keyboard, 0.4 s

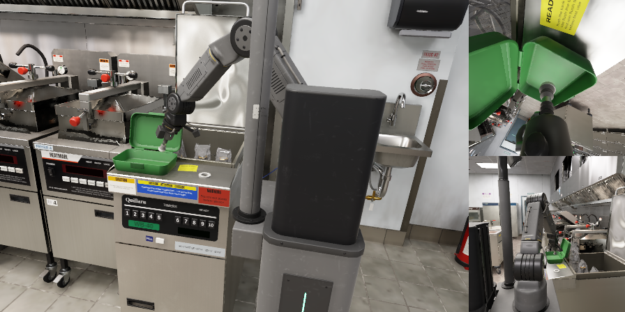R -242 385 1110, -38 89 24, 37 39 -84, 0. Camera 466, 2 34 94, 100 -5 0

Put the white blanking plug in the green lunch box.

> a35 f37 k8 l13
